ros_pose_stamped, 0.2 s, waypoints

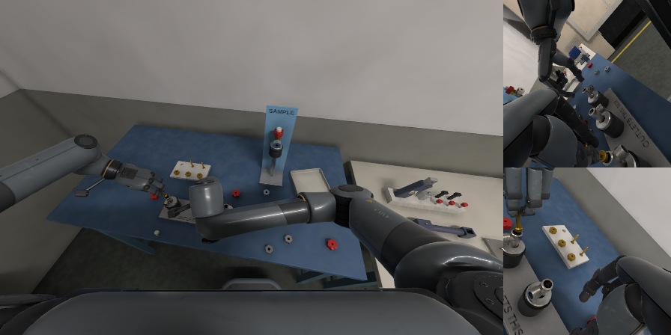R 404 147 157, 0 0 -100, 96 27 0, 20, tips 17 21 123, 26 71 125, 6 44 75, -13 40 67. L 434 346 157, 13 -22 -97, 18 97 -19, 0, tips 17 -37 124, 24 -51 125, 6 -53 124, -13 -40 64. Base. Head 0 52. Camera 126 0 696, 62 0 -79, 0 -100 0
right_pose: {position: {x: 0.4044, y: 0.1473, z: 0.1570}, orientation: {x: -0.606, y: -0.796, z: 0.001, w: 0.001}}
right_gripper: {position: 0.0196}
right_thumb: {thumb_x: 0.0169, thumb_y: 0.0213, thumb_z: 0.1234}
right_index: {index_x: 0.0257, index_y: 0.0711, index_z: 0.1249}
right_middle: {middle_x: 0.0056, middle_y: 0.0436, middle_z: 0.0750}
right_ring: {ring_x: -0.0131, ring_y: 0.0400, ring_z: 0.0665}
left_pose: {position: {x: 0.4340, y: 0.3465, z: 0.1567}, orientation: {x: 0.081, y: 0.988, z: -0.104, w: 0.076}}
left_gripper: {position: 0.0000}
left_thumb: {thumb_x: 0.0170, thumb_y: -0.0373, thumb_z: 0.1238}
left_index: {index_x: 0.0238, index_y: -0.0509, index_z: 0.1248}
left_middle: {middle_x: 0.0056, middle_y: -0.0533, middle_z: 0.1244}
left_ring: {ring_x: -0.0132, ring_y: -0.0405, ring_z: 0.0641}
base: {forward: 0.0000, left: 0.0000, turn_left: 0.000}
head: {pan: 0.000, tilt: 0.907}

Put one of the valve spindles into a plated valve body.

right_pose: {position: {x: 0.4045, y: 0.1474, z: 0.1572}, orientation: {x: -0.606, y: -0.796, z: 0.001, w: 0.001}}
right_gripper: {position: 0.0190}
right_thumb: {thumb_x: 0.0171, thumb_y: 0.0216, thumb_z: 0.1234}
right_index: {index_x: 0.0259, index_y: 0.0710, index_z: 0.1248}
right_middle: {middle_x: 0.0056, middle_y: 0.0439, middle_z: 0.0741}
right_ring: {ring_x: -0.0134, ring_y: 0.0410, ring_z: 0.0654}
left_pose: {position: {x: 0.4333, y: 0.3476, z: 0.1507}, orientation: {x: 0.082, y: 0.988, z: -0.105, w: 0.075}}
left_gripper: {position: 0.0001}
left_thumb: {thumb_x: 0.0171, thumb_y: -0.0391, thumb_z: 0.1234}
left_index: {index_x: 0.0239, index_y: -0.0493, index_z: 0.1242}
left_middle: {middle_x: 0.0056, middle_y: -0.0525, middle_z: 0.1240}
left_ring: {ring_x: -0.0131, ring_y: -0.0404, ring_z: 0.0649}
base: {forward: 0.0001, left: 0.0000, turn_left: -0.001}
head: {pan: -0.007, tilt: 0.907}
